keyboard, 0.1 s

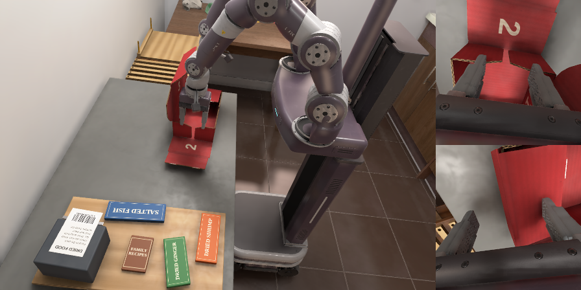R 19 680 996, -2 97 -24, -12 -25 -96, 94. L -9 673 771, -2 100 0, -99 -1 13, 63. Base. Camera 1636, 8 71 70, 99 -11 0

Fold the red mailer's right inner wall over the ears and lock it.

-
